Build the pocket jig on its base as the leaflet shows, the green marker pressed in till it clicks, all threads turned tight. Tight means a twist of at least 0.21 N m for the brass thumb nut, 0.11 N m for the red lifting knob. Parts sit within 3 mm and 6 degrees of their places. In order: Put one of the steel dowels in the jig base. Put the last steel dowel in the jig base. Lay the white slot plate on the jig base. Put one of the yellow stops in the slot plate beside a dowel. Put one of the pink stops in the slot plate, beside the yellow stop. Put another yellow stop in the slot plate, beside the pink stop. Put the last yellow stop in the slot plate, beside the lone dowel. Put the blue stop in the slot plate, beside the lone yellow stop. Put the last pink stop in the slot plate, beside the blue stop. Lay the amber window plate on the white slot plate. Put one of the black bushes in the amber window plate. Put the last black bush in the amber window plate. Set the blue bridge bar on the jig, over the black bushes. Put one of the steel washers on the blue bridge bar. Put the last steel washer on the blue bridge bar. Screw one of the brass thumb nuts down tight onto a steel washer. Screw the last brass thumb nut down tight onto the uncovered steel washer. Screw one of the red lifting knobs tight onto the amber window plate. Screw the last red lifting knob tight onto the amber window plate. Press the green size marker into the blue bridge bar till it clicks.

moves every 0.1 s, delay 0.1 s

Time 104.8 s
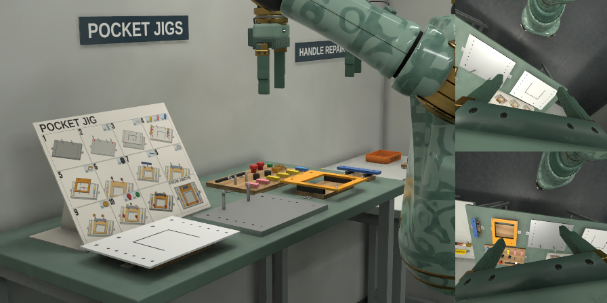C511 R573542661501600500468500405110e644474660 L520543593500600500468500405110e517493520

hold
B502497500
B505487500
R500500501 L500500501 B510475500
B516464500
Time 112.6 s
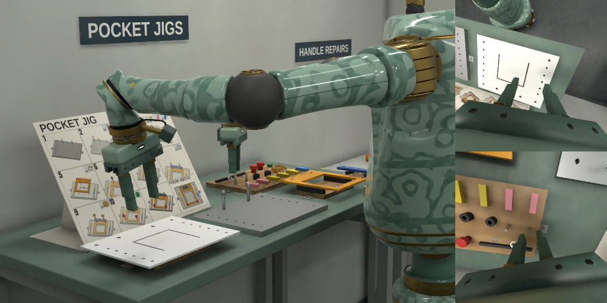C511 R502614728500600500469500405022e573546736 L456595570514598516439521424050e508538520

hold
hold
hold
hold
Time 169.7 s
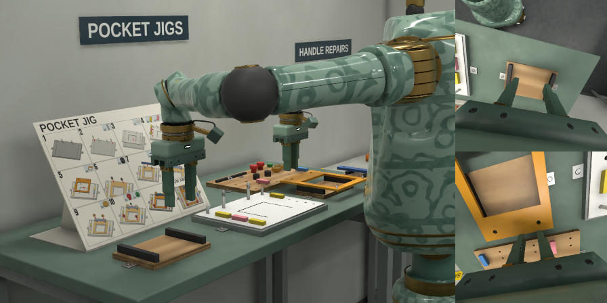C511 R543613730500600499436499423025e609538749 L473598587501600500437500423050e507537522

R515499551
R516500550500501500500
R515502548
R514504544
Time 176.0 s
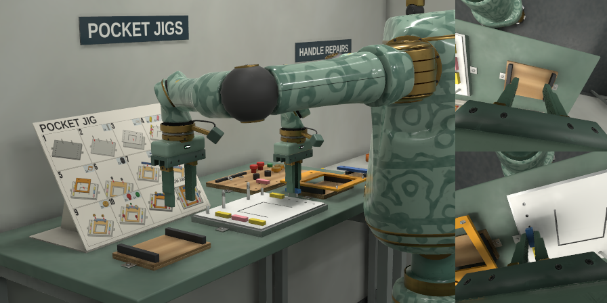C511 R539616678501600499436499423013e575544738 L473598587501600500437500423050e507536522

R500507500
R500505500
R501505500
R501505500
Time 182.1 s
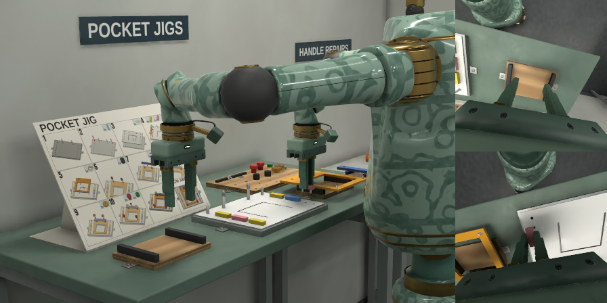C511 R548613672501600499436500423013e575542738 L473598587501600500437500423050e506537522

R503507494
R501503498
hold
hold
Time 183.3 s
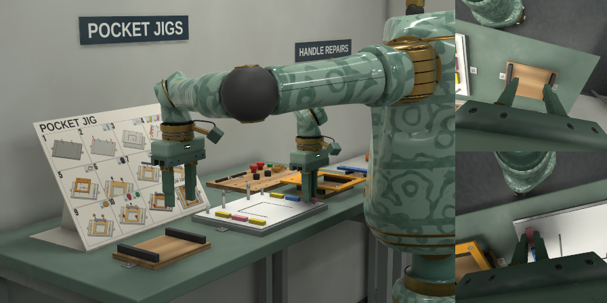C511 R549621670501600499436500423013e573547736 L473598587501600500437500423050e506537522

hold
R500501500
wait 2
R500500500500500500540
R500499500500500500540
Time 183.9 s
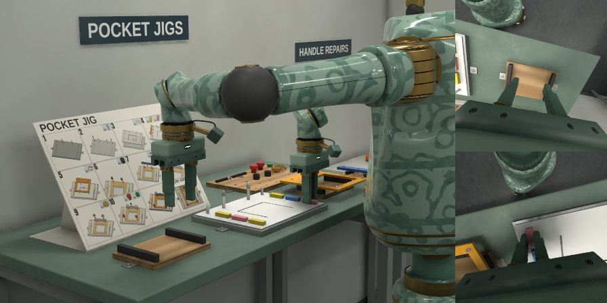C511 R549622670501600499436500423013e573548735 L473598587500600500437500423050e506537522

R500499500500500500540
R500498500500499500515
R501489503501492500500
R501480509501484500500
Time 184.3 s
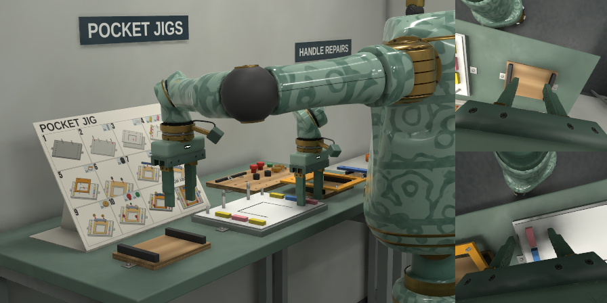C511 R549621670501600499437500423067e573548735 L473598587501600500437500423050e506537522

R502479524500475500500
R503484539500469500500
R503489548500467500500
R503492551501466500500
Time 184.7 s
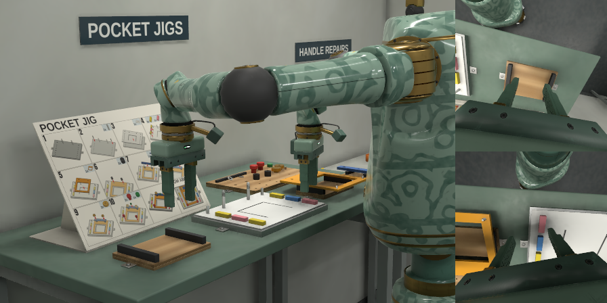C511 R550613680501600499466500406067e582542742 L473598587501600500437500423050e506537522

R503494552501465500500
R502495552501465500500
R503496552500465499500
R503497552500465499500
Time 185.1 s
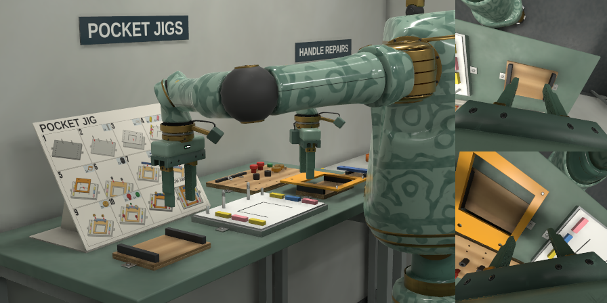C511 R551611702500600499517499401067e603539749 L473598587501600500437500423050e507537522

R503499549500466500500
R503502543500467500500
R502507532501472500500
R501511521501479500500
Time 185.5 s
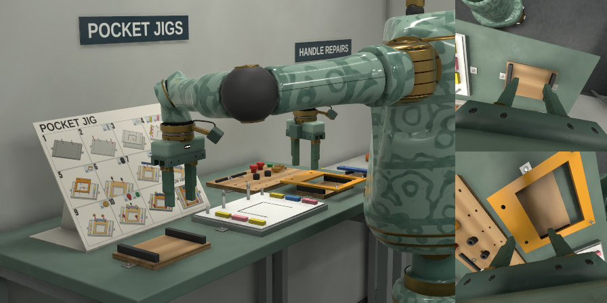C511 R552610723500600498562498422067e616537750 L473598587501600500437500423050e506537522

R500508510501488500500
hold
hold
hold
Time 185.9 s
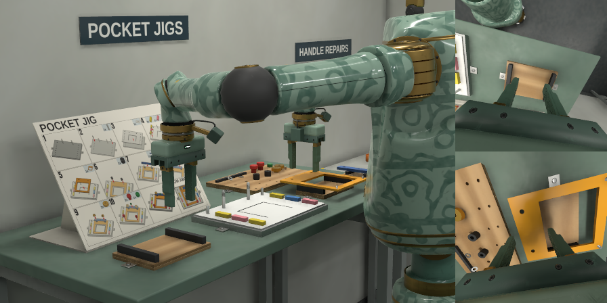C511 R552614729500600499577499436067e617538750 L473598587501600500437500423050e507537522

hold
R500506499
R500512499
R501514500
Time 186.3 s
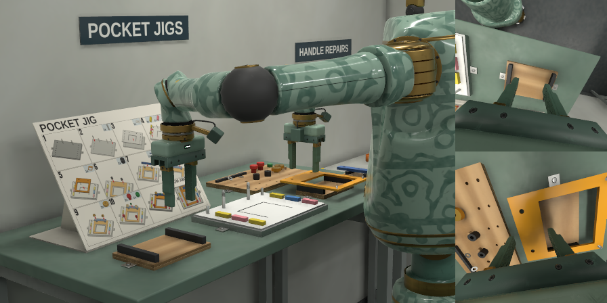C511 R552614728500600499577499436067e617538750 L473598587500600500437500423050e506537522

R501511500
R501506500
hold
hold
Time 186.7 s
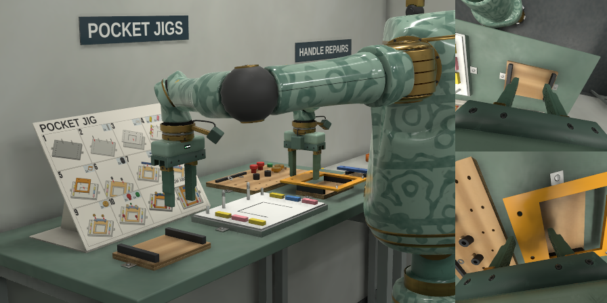C511 R552619728500600499577499436067e616540750 L473598587501600500437500423050e506537522

R500500500500500500460
R500500500500500500460
R501500500500500500460
R501499500500500500490
R501499500500500500490
R500499499500500500490
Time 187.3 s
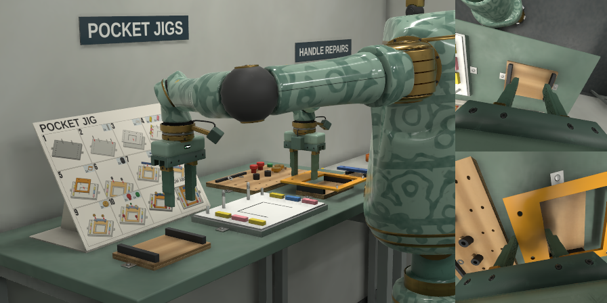C511 R552619728500600499577499436055e616540750 L473598587501600500437500423050e506537522

R500498499
R499488498
R497478496
R489474486
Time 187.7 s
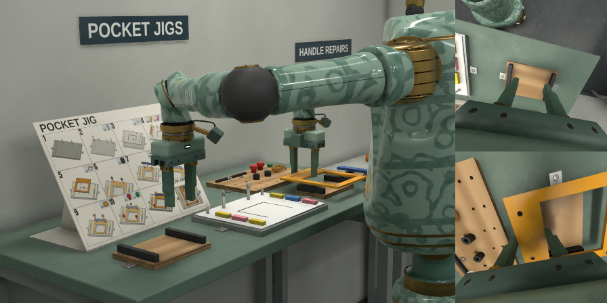C511 R551616728500600499577499436055e616539750 L473598587501600500437500423050e506537522

R479476475
R472483466e463497498
R469490462e456498495
R469493460
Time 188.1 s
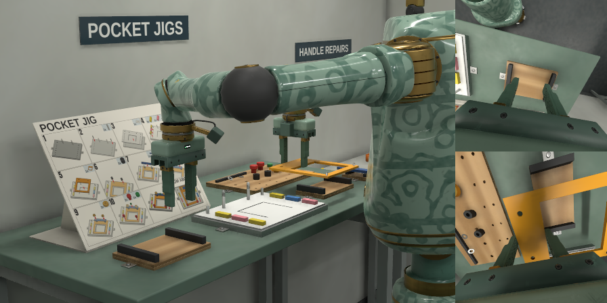C511 R542608717500600499577499436055e607538749 L473598587500600500437500423050e507537522

R469494461
R468494461
R468495460
R469496460
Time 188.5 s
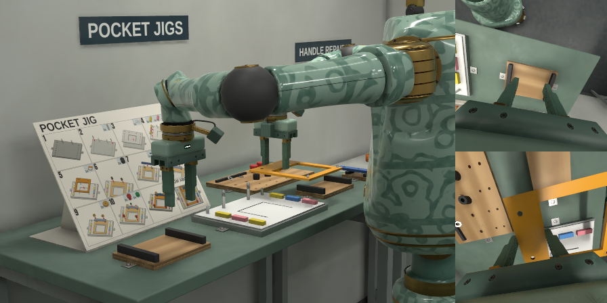C511 R528606700501600499577499436055e586538744 L473598587500600500437500423050e506537522

R469496460
R469496461
R469496462
R472499465
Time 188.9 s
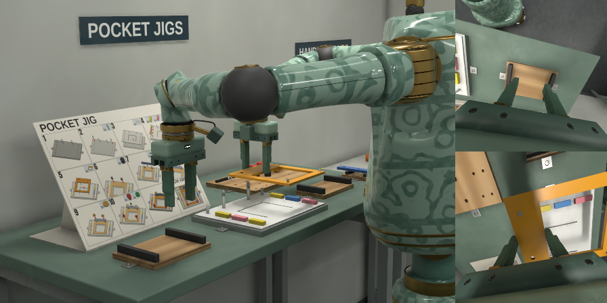C511 R514604683501600499577498436055e567538733 L473598587500600500437500423050e506537522

R476502469
R484507479
R491510488
R496507495
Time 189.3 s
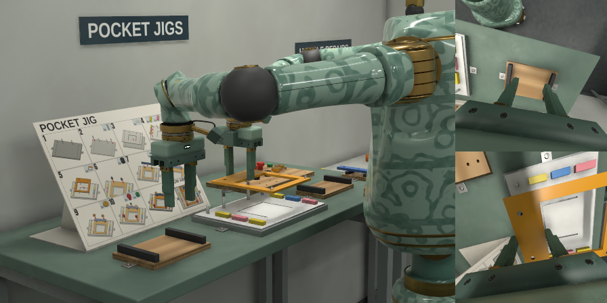C511 R505606671501600499577498436055e555539722 L473598587501600500437500423050e506537522

hold
hold
hold
R501504501
R501507501
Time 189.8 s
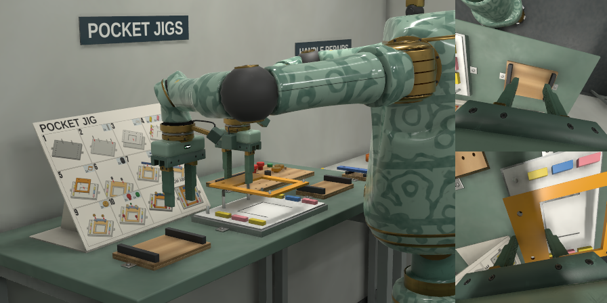C511 R504608671501600499577499436055e554540721 L473598587501600500437500423050e506537522

R501507500
R501504500
R501504500
R501505500
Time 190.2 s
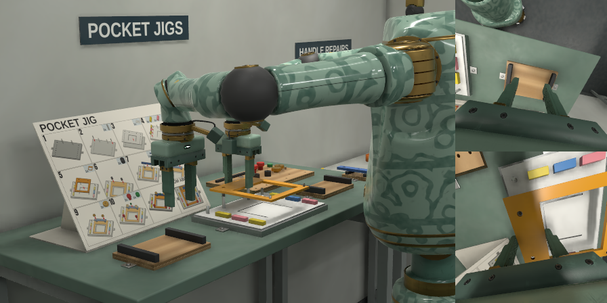C511 R504611671501600499577499436055e555542720 L473598587501600500437500423050e506537522

R501508500
R500512500
R500513500
R501513499
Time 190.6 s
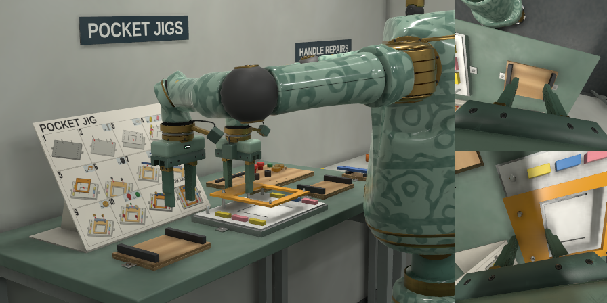C511 R504614671501600499577499436055e555545720 L473598587501600500437500423050e506537522

R501513500
R501513500
R501510500
R500505500
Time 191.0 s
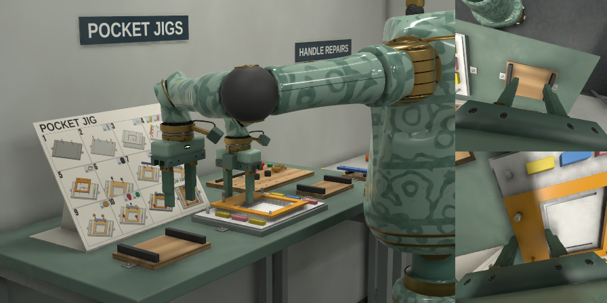C511 R504621671501600499577499436055e555548719 L473598587501600500437500423050e506537522

R500502500
hold
R501500500
hold
R501500500500500500511
